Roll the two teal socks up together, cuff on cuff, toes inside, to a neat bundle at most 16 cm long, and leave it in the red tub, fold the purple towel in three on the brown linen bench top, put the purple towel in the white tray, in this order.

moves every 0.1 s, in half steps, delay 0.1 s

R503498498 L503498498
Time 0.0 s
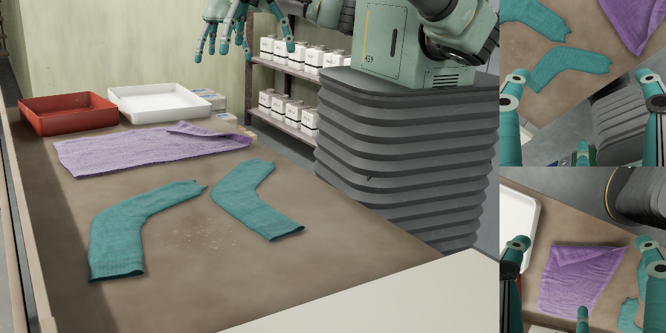C521 R482551594500600500534500406142t500418647i571541647m429541647e505514657 L504532507500600500466500594142t500582647i571459647m429459647e548484453

B504497504
B514491512
B526482523
B536476531
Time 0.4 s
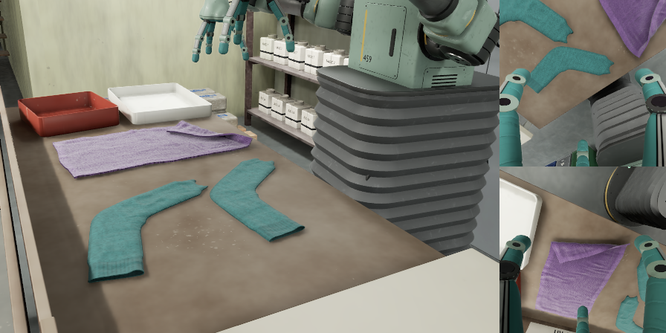C521 R478551592500600500536500407142t500418647i571541647m429541647e501514656 L502532505500600500464500593142t500582647i571459647m429459647e547484453

R488504503 B539474535
B536477532
B527482524
B514491512
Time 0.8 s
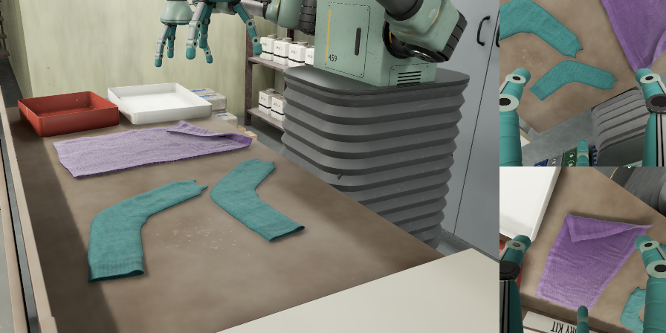C521 R453553584501600500545499411142t500418647i571541647m429541647e473514649 L485533500501600500455501589142t500582647i571459647m429459647e538484452

hold
hold
hold
hold
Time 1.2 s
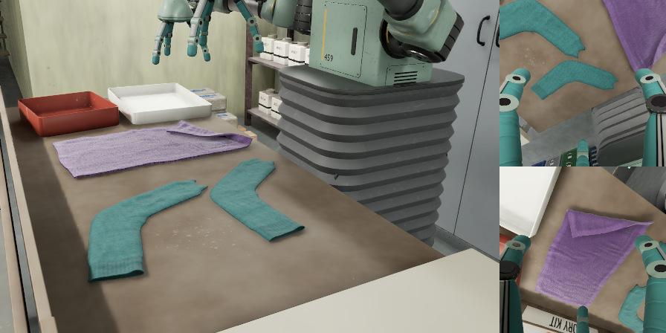C521 R454550582500600500546500411142t500418647i571541647m429541647e468513648 L488532499500600500454500589142t500582647i571459647m429459647e538484451

hold
hold
hold
hold
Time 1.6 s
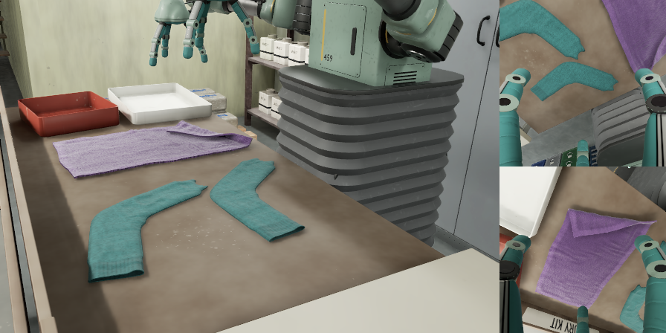C521 R452552583501600500546500411142t500418647i571541647m429541647e468514648 L485533499501600500454500589142t500582647i571459647m429459647e537484452

hold
hold
hold
R503504486500490500500t500506500i495497500m505497500 L492512479498504501500t500494500i495503500m505503500
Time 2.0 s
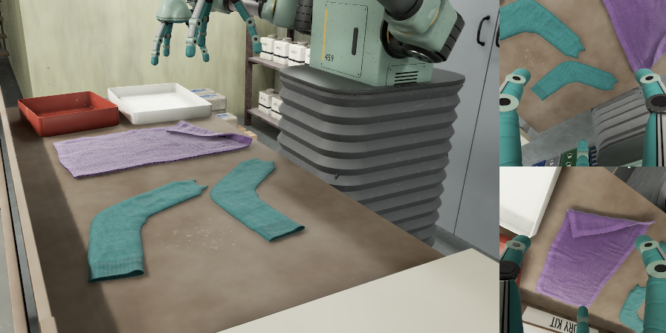C521 R453551583500600500546500411142t500418647i571541647m429541647e468514648 L486532499500600500454500589142t500582647i571459647m429459647e537484451

R509508469500478500500t500512500i490494500m510494500 L485526457498506504500t500488500i489506500m511506500
R513512449500468500500t500511500i490494500m510494500 L477540429495510508500t500489500i490506500m510506500
R514514439500460500500t500509499i491495499m509495499 L473548416495512510500t500491500i491505500m509505500
R514516437500458500500t500506500i491495500m509495500 L469554406494514509500t500494500i490506500m510506500
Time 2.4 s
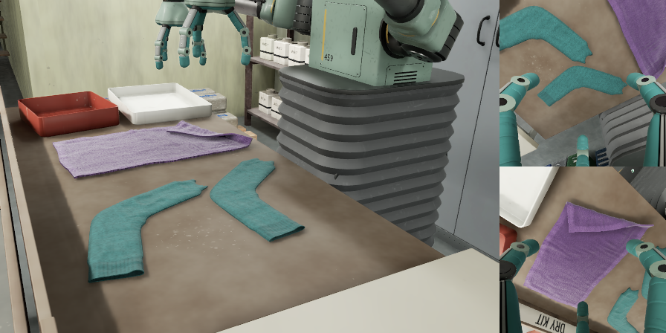C521 R454553577501600500558500419123t500430647i560535647m440535647e466514644 L482538491497600498458501591124t500570647i560465647m440465647e538486448

R514516437500456500500t500505500i490495500m510495500 L467556407494514509500t500495500i490506500m510506500
R514516437500456500500t500506500i490494500m510494500 L465556406492514510500t500495500i491505500m509505500
R514518437498454501500t500507500i490494500m510494500 L466556408492514510500t500493500i490506500m510506500
R516518435498454501500t500508500i490494500m510494500 L465556406492514510500t500492500i490506500m510506500
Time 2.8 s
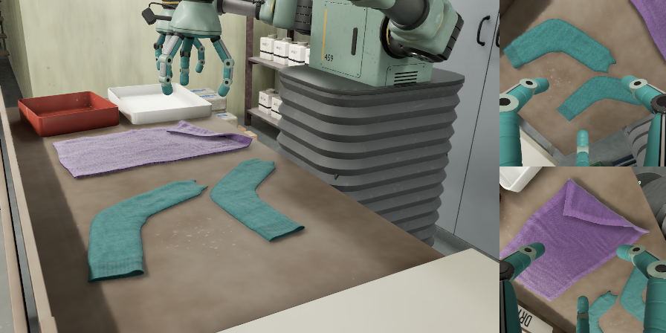C521 R456557565501600500579500438100t500438647i549528647m451528647e461514634 L475548473491599494466502594102t500563647i549472647m451472647e541493442

R516518435498456501500t500508500i490494500m510494500 L466558405492514510500t500492500i490506500m510506500
R514516437500456500500t500508500i490494500m510494500 L465558406492514510500t500492500i490506500m510506500
R514516437500456500500t500508500i490494500m510494500 L466556405492512510500t500491500i490506500m510506500
R514516437500456500500t500508500i489494500m511494500 L466556408492512510500t500491500i489506500m511506500
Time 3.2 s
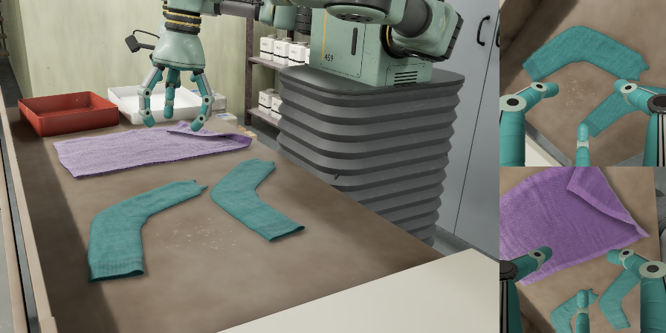C521 R458561553501600500593500464075t500448647i537521647m463521647e458515623 L468560455485599491475505597076t500552647i537479647m463479647e543501437

R514518437498456501500t500511500i489494500m511494500 L466556408491514508500t500489500i489506500m511506500
R514518437498456501500t500512500i490494500m510494500 L466556408489514509500t500488500i490506500m510506500
R514518437498456501500t500512500i495497500m505497500 L466554408489514509500t500488500i495503500m505503500
R514518439500456500500t500512500i497498500m503498500 L466554408489512509500t500487500i496502500m503502500
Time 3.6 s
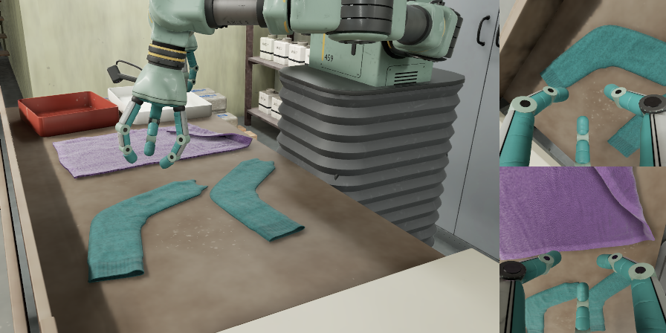C521 R460564541500600500600500492048t500461647i525514647m475514647e456515612 L461571438480597487483510598048t500539647i525486647m475486647e544508435

R514518439500456500500t500503499i498499499m502499499 L466552413491512508500t500497499i495503498m505503498
R513518438500456500500t500506498i490494496m510494496 L469546420491512508500t500490496i486508494m514508494
R514518437498456501500t500504500i499500500m501500500 L473540432493510507500t500497499i498501499m502501499
R514518437498454501500t500503501 L480530446494508506500t500490498i492505497m508505497
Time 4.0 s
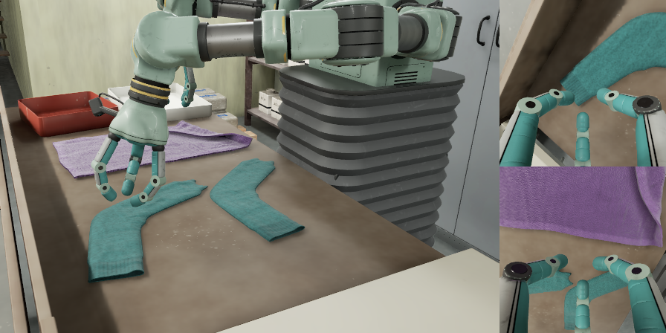C521 R462568529501600501598499520033t500470646i519511645m481511645e456516600 L455580421474595483490514598027t500527645i516491644m484491644e541517435

R514518439498454501500t500503501 L485522462495506503500t500501502i507496503m493496503
R514518439500456500500t500505498i493496497m507496497 L494510480t500501502
R514518439500456500500t500502500i501500500m499500500 L498502494497502502500
R514520439498456501500
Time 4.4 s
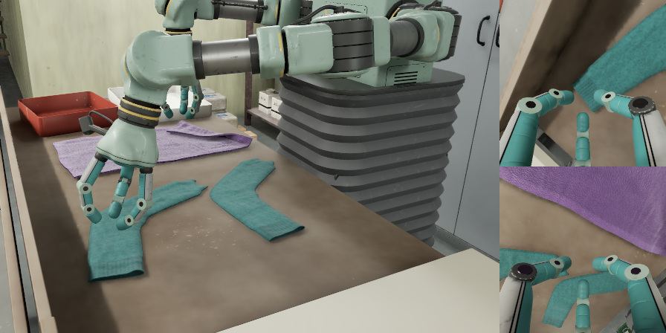C521 R465572517500600501588499547029t500475646i518511645m482511645e457516588 L452585414472594482493517598033t500526647i520488646m480488646e538522437

R513522442498456501500
R513524442498456501500
R511524443500456500500
R511526443498456501500
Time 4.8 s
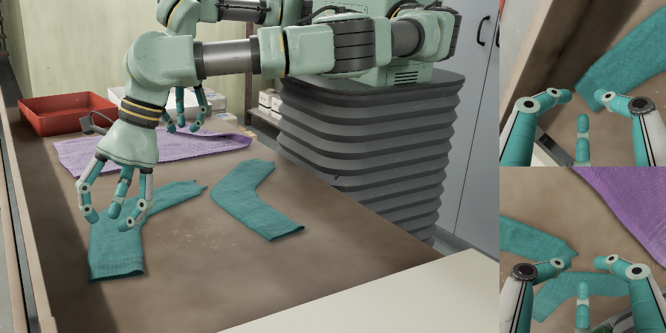C521 R467577506500600500571500570035t500474647i522513646m478513646e460517577 L452585414471594482493517598035t500526647i522487647m478487647e539522437

R511526443498456501500
R511526450498460501500
R510522456500466500500
R508518467500474500500
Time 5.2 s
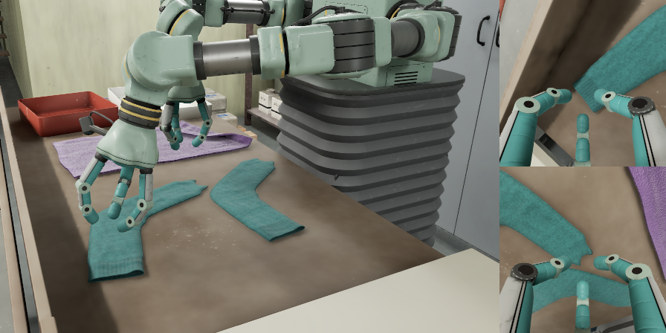C521 R469582495500600500549500587035t500474647i522513646m478513646e464519566 L452585414471594482493517598035t500526647i522487647m478487647e539522437

R507512477498480501500
R504504488498488501500
hold
hold
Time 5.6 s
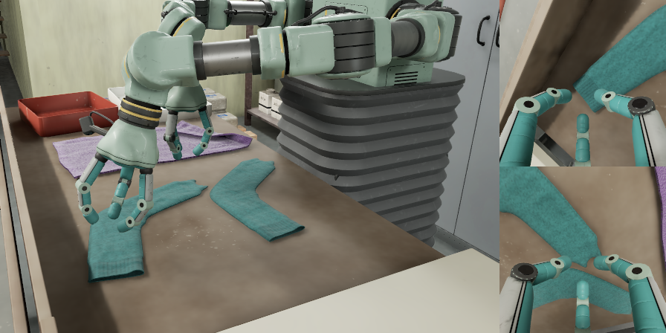C521 R470585490500600500539500592035t500474647i522513646m478513646e466520561 L452585414471594482493517598035t500526647i522487647m478487647e539522437

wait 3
R502496506 L504494507
R502494506
hold
R502496503
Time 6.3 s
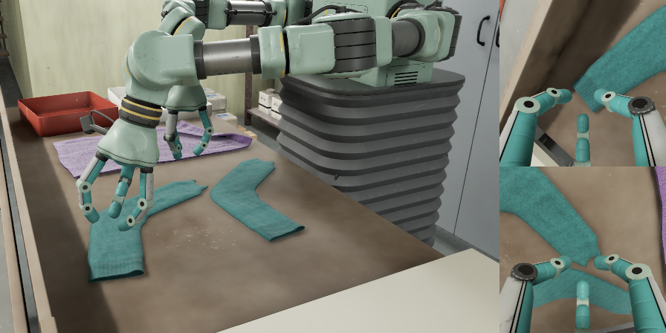C521 R470584491500600500539500592035t500474647i522513646m478513646e466520561 L452584415471594482493517598035t500526647i522487647m478487647e539521437

hold
hold
R503518501 L503512501
R501538497 L503530498500498500500
R500558496499500498500 L502552496
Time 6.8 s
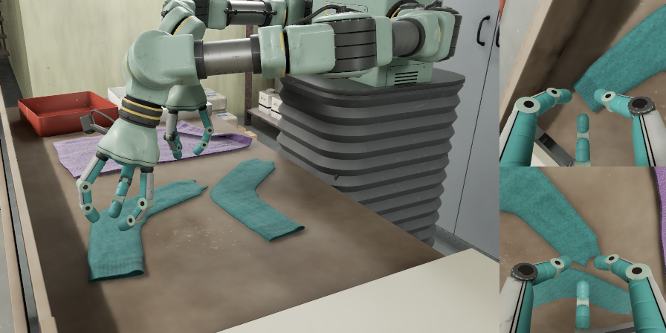C521 R470585491500600500539500592035t500474647i522513646m478513646e466520561 L452585414471594482493517598035t500526647i522487647m478487647e539522437

R500566496 L502560496
R499564498 L502560499
R503556501500498500500 L502552503
R501542502 L503540505
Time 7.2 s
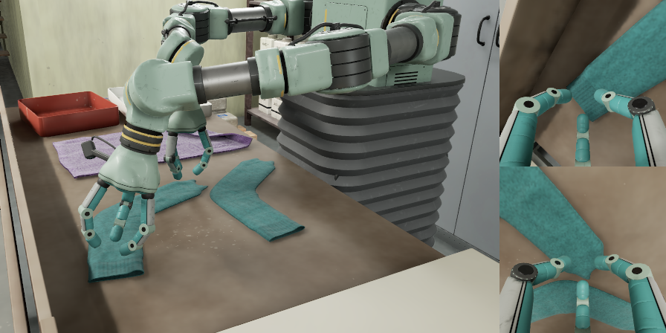C521 R469597489501600500539500592035t500474647i522513646m478513646e467528560 L452596413471594482492517598035t500526647i522487647m478487647e538528438

R502530503e506532494 L502526503
R502516503 L504514502
hold
hold
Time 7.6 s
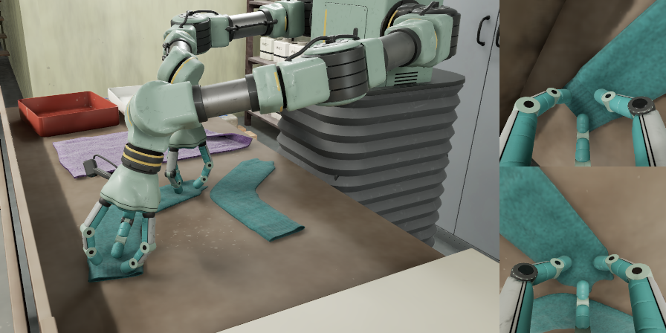C521 R470604489500600500538500592035t500474647i522513646m478513646e468533559 L452602413471594481492517598035t500526647i522487647m478487647e537532438

hold
L502498503
R501500502 L502500503
R501502502i501501500 L502502503
Rt500499500 L501504502
hold
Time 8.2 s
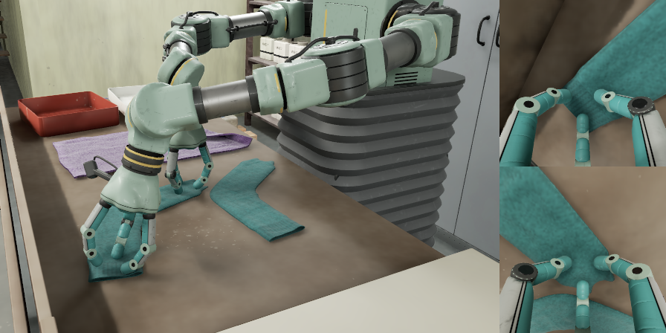C521 R470604489500600500538500592035t500475647i522513646m478513646e468534559 L452603413471594482492517598035t500526647i522487647m478487647e537533439

Ri501501501 L501502502
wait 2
Rm499501501 L502502503500500500500m499499500
R500502504t500502500i498499500m502499500 Lt500497500i497502500m502501500
Rt500504500i496498500m504498500 L502504503t500495500i496502500m504502500
Rt500504500m504497500 L502506503t500495500i496502500
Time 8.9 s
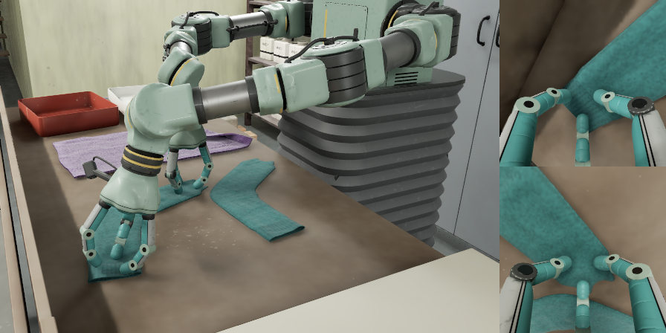C521 R470604489500600500538500592035t500475646i522513646m478513646e468534559 L452603413471594482492517598034t500525646i522488647m478487646e537533439

Rt500504500i496498500m504498500 Lt500496500i496502500m503502500
Rt500504500i496498500m504498500 L502506503t500496501i496503500m503502501
R501504502t500504500m504498500 Lt500496501i496503500m503502501
Rt500505500i496498500m504498500 Lt500496501i495503500m503503501
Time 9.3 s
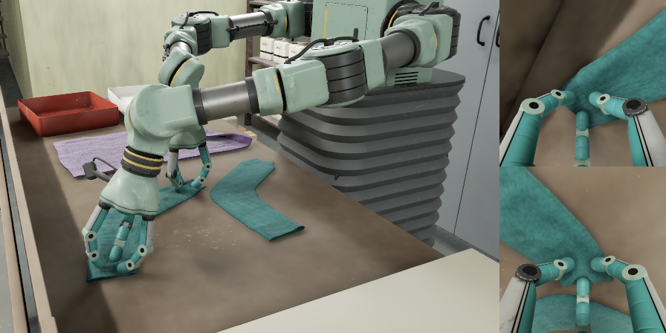C521 R470604489500600500538500592024t500479646i517510646m483510646e468534559 L452603413471594482492517598022t500518646i517490647m484490646e537533439

Rt500505500m503498500 Lt500495500i495502500m503503500
Rt500505500i497498500m503498500 L504504502t500495500i495502500m504503500
Rt500505500i497498500m503498500 Lt500495500i495503500m504503500
Rt500505500i497498500m503498500 Lt500496500i495503499m503503500
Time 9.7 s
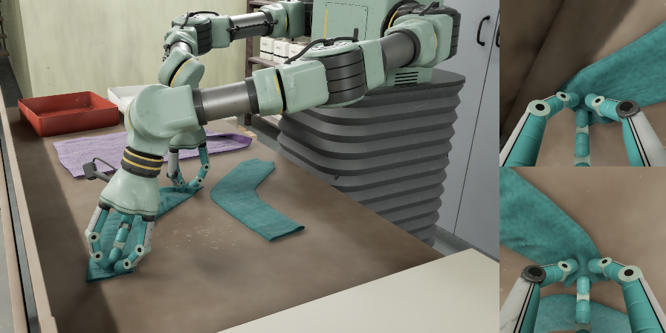C521 R470604489500600500538500592015t500484647i514508646m487508646e468534559 L452603413471594482492517598010t500511646i511493647m489492646e536533439

Rt500505500i497498500m503498500 Lt500496500i495503499m503503500
Rt500499500i496498501m504497501 Lt500495500i495503500m504503500
Ri496498500m504497500 Lt500500499
Rt500499500i496498500m505497500 Lt500501499i494504499m505504499
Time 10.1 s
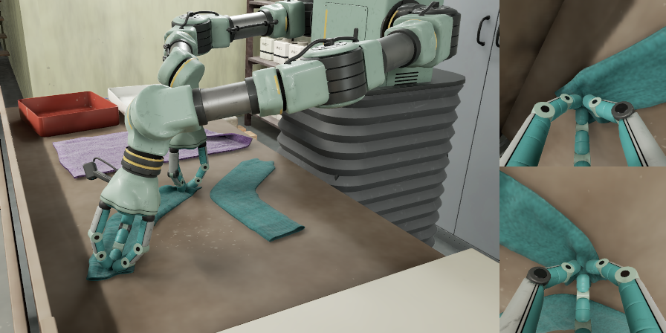C521 R470604489500600499538500593008t500488647i511506647m490506647e468534559 L452603413471594482492517598003t500509647i507495647m491494647e537533439

Ri495497500m505497500 Lt500500499i493504499m501502499
Rm503498500 Lt500491497i490505494m508506495
Ri494497499m501500499 Lt500484493i483509488m516510489
Rt500508496i491496494m510495494 Lt500480489i478512481m522514483
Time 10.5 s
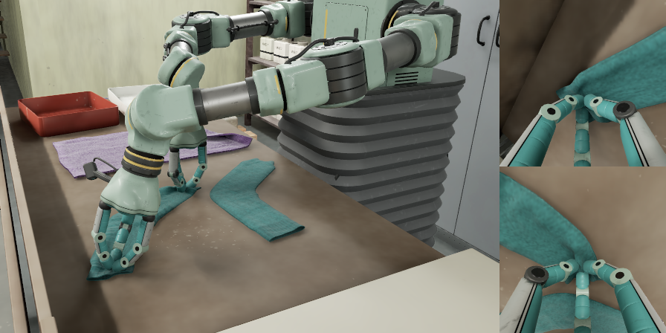C521 R470603489500600500538500592006t500485647i508504648m492504648e468534559 L452603413471594482492517598000t500510647i504498648m492495647e537533439

Rt500515493i483491489m518490489 Lt500481489m522515483
Rt500520489i477488482m525487482
Rt500518490i477488483 Li479512483
hold
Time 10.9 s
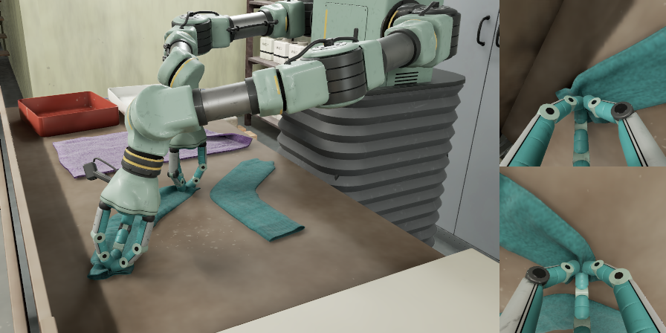C521 R470604489500600500538500592002t500488646i507503647m493503647e468534559 L452603413471594482492517598000t500508647i503498647m494493647e537533439

hold
R502500506 L505498504
R501480513500498500500 L512480511502496496500
R502456525500494500500 L520456520506494494500
R504426536500490500500 L530426533507490493500
R504408545500488500500 L538408542509488492500
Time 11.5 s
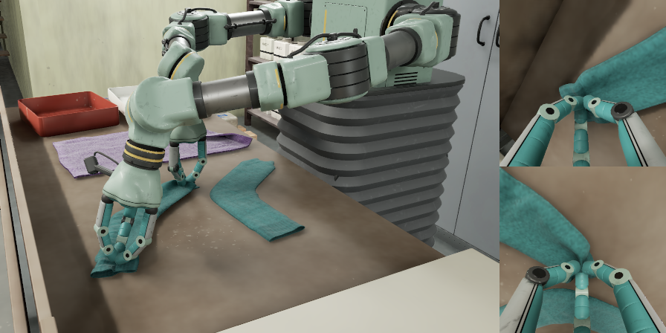C521 R469599491500600500536500593002t500488646i507503647m493503647e466532561 L454599415474595483490515598000t500508647i504498647m494493647e538531438

R505408553500486500500 L547408553511486491500
R505418561500486500500 L553418559511484488500
R505432568500486500500 L559430564511484488500
R505440572500486500500 L563440569511486488500
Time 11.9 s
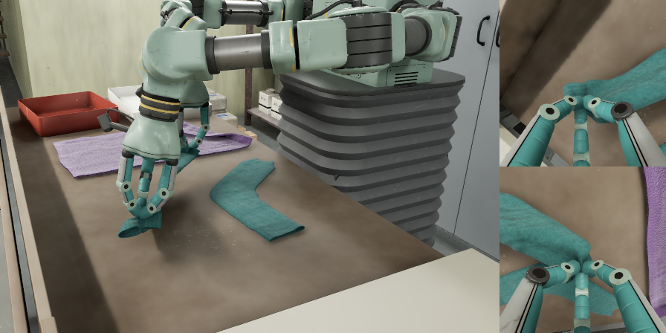C521 R470584501500600500528500596002t500488646i507503647m493503647e462520570 L462584424480597487482509598000t500508647i504498647m494493647e544519433

R506448577502486499500 L567446573511486488500
R510454576502486499500 L570454574510486486500
R523472571502486499500 L577472570510484486500
R538496561500484500500 L582496559512482485500
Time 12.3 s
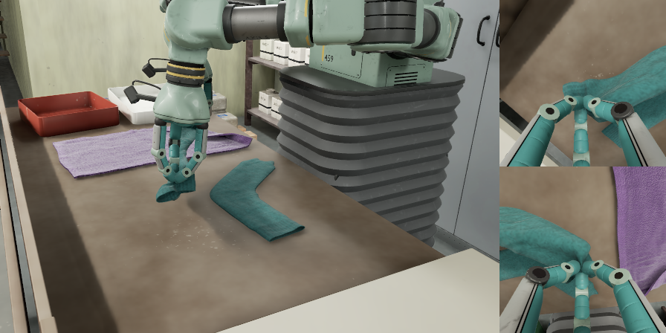C521 R472574514500600500519500598002t500488646i507503647m493503647e459513582 L475575437488599492473504596000t500508647i504498647m494493647e550511430

R555530543500484500500 L585528541512482485500
R568556526500486500500 L583554523510484486500
R578570515502488499500 L581570513507488489500
R584570509502492499500 L582572510505492492500
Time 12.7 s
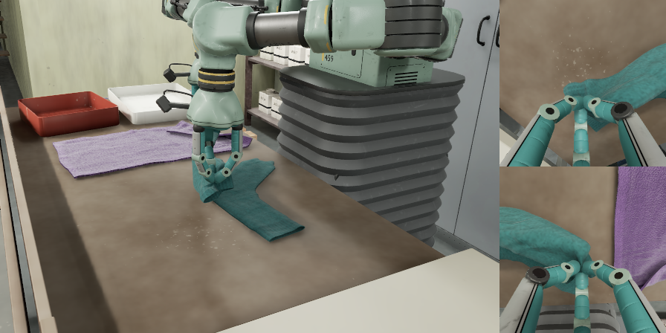C521 R482581522500600500510500600002t500488646i507503647m493503647e457515588 L490581445497600498463501593000t500508647i504498647m494493647e558512426

R588566508e505562464 L586566509504494495500e526528486
R589562510500498500500e508562464 L590562512e562540475
R583556512e512558462 L583554512e558542480
R574550512 L576548511
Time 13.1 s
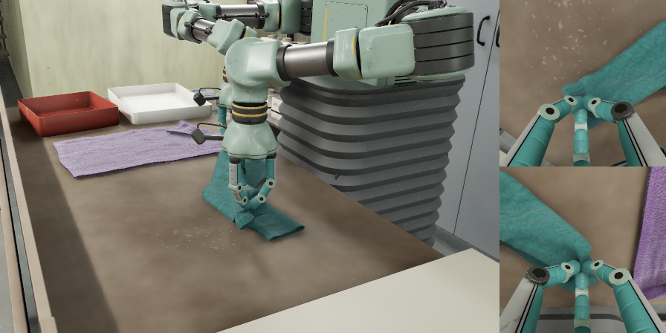C521 R497593523500600500507500600002t500488646i507503647m493503647e458526582 L506594446500600500460500592000t500508647i504498647m494493647e568518421

R560536509 L559534508
R545524507 L545524507
R527512505 L527512505
hold
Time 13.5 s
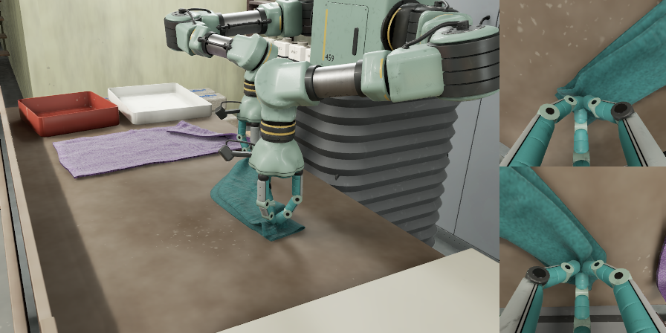C521 R508600524500600500506500600002t500488646i507503647m493503647e460533576 L516600447500600500460500592000t500508647i504498647m494493647e577524418

hold
hold
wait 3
L498498501
hold
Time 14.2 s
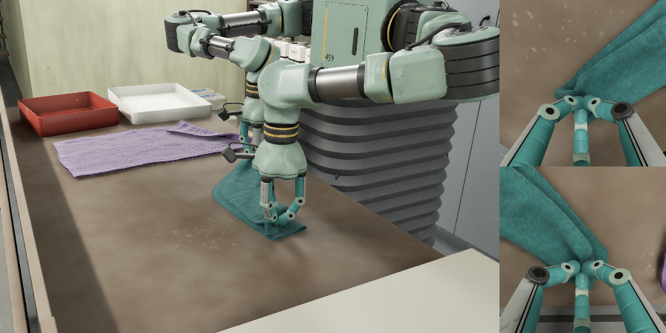C521 R509600524500600500506500600002t500488646i507503647m493503647e461534575 L517601447500600500460500592000t500508647i504498647m494493647e579524418

hold
hold
R502496503t500517491i479489485m523488484 L502494503i480512483m520515484
R502492503t500499501i496499498m506498498 L502490503t500491494i489506490m511510491
R501490502t500459507i534521507m467521507 L501488502t500509499i508495498m493500498
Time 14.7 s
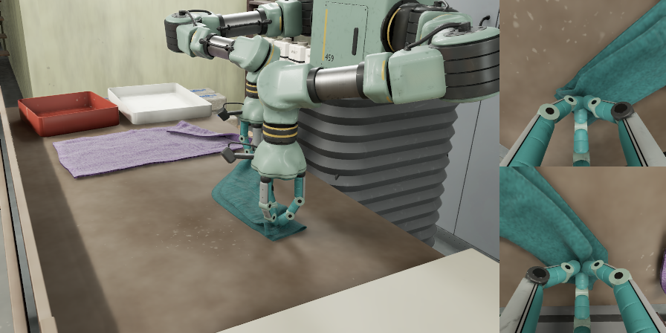C521 R509600525500600500506500600002t500488646i507503647m493503647e461534575 L517601447500600500460500592000t500508647i504498646m494493646e578524418

R499488503t500441503i556534503m444534503 L501488502t500522500i520488500m481492500
R499490503t500442497i559535498m441535498 L501488502i521487501m479490501
R500484504t500466493m462522492 L502484503500502500500t500514501i516490502m485492502
R499460506500494500500t500484496i517510494 L500466504498508501500t500505500
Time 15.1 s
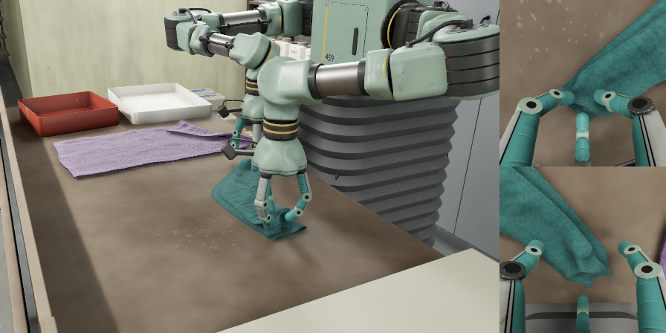C521 R509599524500600500506500600126t500427650i561535651m440535651e461533575 L517599447500600500460500592036t500528647i521488646m477487646e579524418

R493432511500490500500t500494498 L499444510498514501500m498499500
R474420530498484501500 L495426534498522501500
R453426553500482500500 L493424564500528500500i501500500
R433444573500480500500 L488444593499530498500
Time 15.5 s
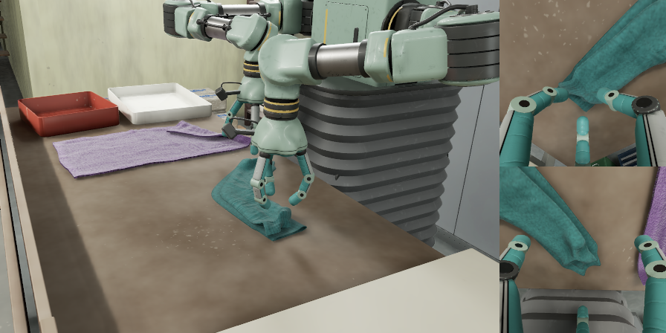C521 R506587527500600500499500600142t500418647i571541647m430541647e459525578 L516589450500600500469500595044t500530647i526485647m474485647e578519418

R422458582500482500500 L482468611499530498500
R418468587500482500500 L480484619500528500500
R418470587500482500500 L483490619500528500500
R420472586500482500500 L486490620502526499500
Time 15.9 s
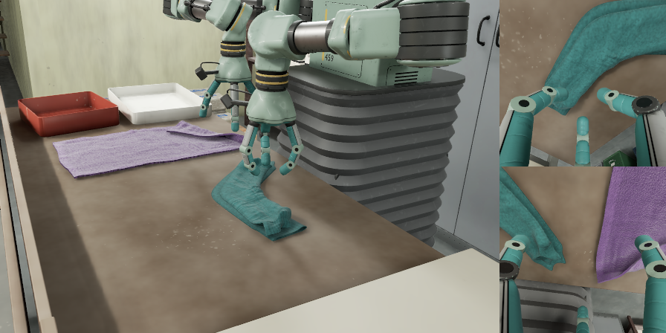C521 R491580542500600500487500599142t500417646i571541647m429541646e456516600 L513583470500600499488501599045t500530647i526485647m474485647e566514422

R421470585500484500500 L486490620502526499500
R421470585501484502500 L483490619501526502500
R420470586501482502500 L483490619501528502500
R420472583501482502500 L483492619500528500500
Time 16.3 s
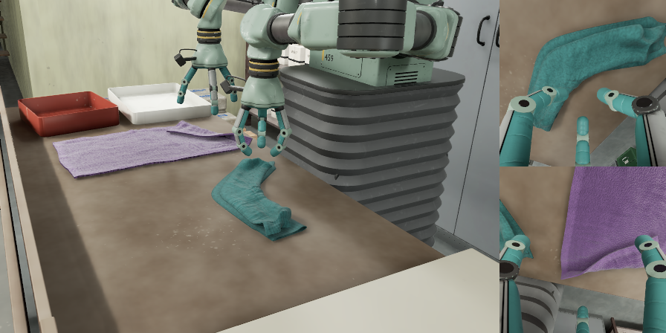C521 R476575558500600499477501597142t500417646i571541647m429541646e459511624 L510582492500600499505501600045t500530647i526485647m474485647e547513431

R422472582500482500500 L485494618500528500500
R431474574500484500500 L494500617500526500500
R441476563501486502500 L505508613501526502500
R455480549501490502500 L515516599503524501500
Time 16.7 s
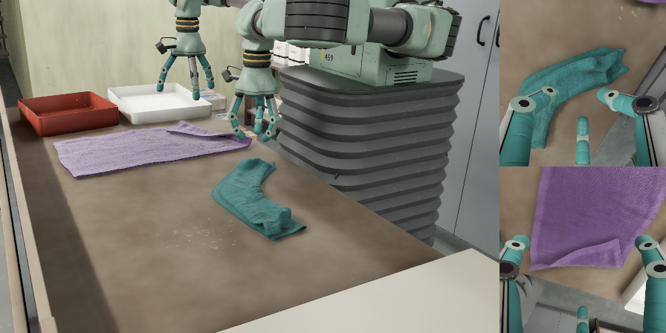C521 R461570573501600499466501594142t500417646i571541647m429541646e465509642 L507581514500600499523501597045t500530647i526485647m474485647e530513447

R466484536501492502500 L522522580503522501500
R481490519 L524522561501516502500
L521518544500512500500
L513510525
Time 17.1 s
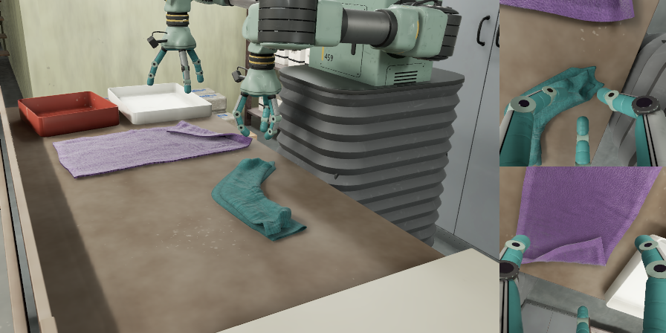C521 R455568579500600499462501592142t500417646i571541647m429541646e469508648 L510586529499600499535501594045t500530647i526485647m474485647e519516460

L506502510
hold
hold
hold
hold
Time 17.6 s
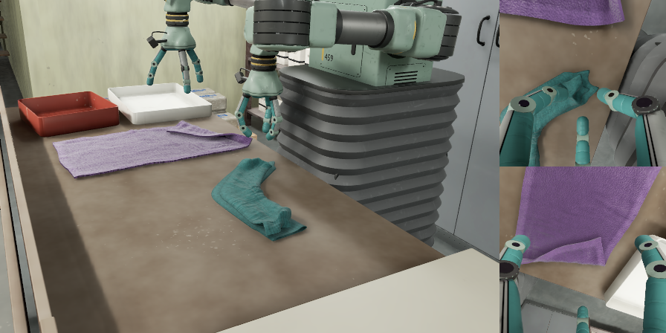C521 R455568579500600499462500592142t500417646i571541647m429541646e469508648 L511587531500600499537501593045t500530647i526485647m474485647e517517463

hold
R503498498 L505498497
R505498497
hold
R503496498
L502498499
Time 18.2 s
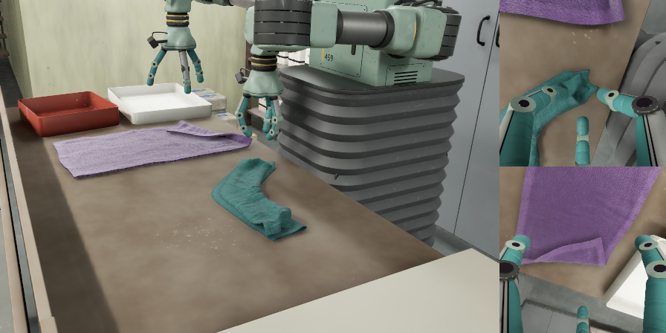C521 R455568579500600499462501592142t500417646i571541647m429541646e469508648 L511587531500600499537501593045t500530647i526485647m474485647e518517463

hold
L502502499
L502522499501498502500
L502548499501496502500
L502566499
L502572499500496500500
